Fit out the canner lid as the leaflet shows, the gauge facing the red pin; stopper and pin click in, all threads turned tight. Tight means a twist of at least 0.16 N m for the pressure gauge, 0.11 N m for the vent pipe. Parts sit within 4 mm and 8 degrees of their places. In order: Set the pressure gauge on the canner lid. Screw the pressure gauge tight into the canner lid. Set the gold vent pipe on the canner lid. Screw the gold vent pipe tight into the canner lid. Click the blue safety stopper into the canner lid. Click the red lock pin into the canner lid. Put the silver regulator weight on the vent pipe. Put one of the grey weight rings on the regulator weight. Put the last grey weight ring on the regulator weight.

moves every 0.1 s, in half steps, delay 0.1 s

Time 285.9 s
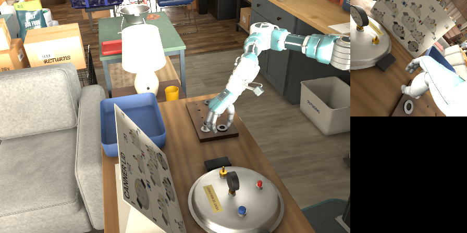C534 R525681493501600500408500460043t515518624i524576625m507575625r490540566l478539560e583630581

R461510594500510500500
R469514580500508500500
R477516555
R488518532
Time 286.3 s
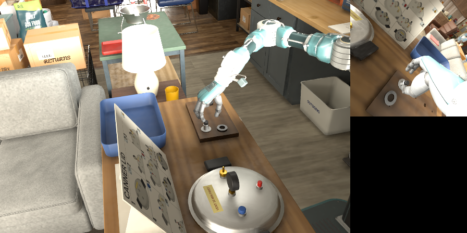C534 R517682510500600500406500465043t515518624i524576625m507575625r490540566l478539560e589631586

R496512513
hold
hold
hold
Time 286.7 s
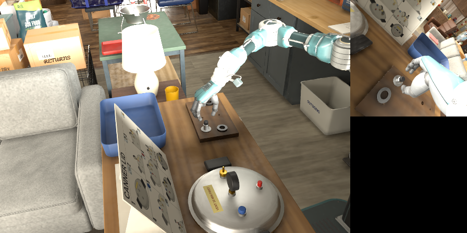C534 R515685515500600500406500466043t515518624i524576625m507575625r490540566l478539560e591631588

hold
R501506496t500502500i500497500m500497500
R501514496t500505500i500495500m500495500
R501526496m500495500
R501530496t500504500i500495500m500495500
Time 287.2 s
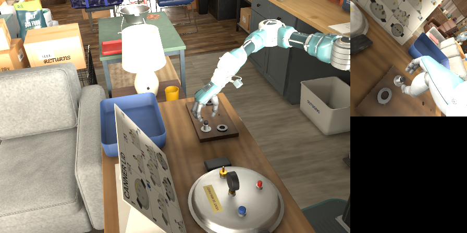C534 R515686514500600500406500466038t515519624i524573625m506573625r490540566l478539560e590632587

R501526496t500503500i500495500m500495500
R501518499t500503500i500495500m500495500
Rt500503500i500495500m500495500
Rt500503500i500495500m500495500
